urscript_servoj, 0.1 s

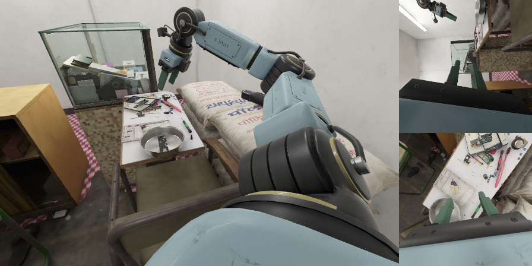R joints 134 89 -111 92 -90 85 3, 426 -570 905, 48 1 -88, 1 -100 0, 59. L joints 23 5 -23 112 -106 57 33, 439 -64 836, 25 -97 0, 28 8 -96, 25. Torso joints 55. Camera 59 -79 1105, 36 -74 -57, -90 -44 0
servoj([2.3416, 1.5487, -1.9381, 1.6131, -1.5621, 1.4759, 0.0503]) # right
rq_move(117) # right
servoj([0.3979, 0.0860, -0.3968, 1.9491, -1.8522, 0.9973, 0.5795]) # left
rq_move(196) # left
set_torso([0.055])

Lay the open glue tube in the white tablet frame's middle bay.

halt
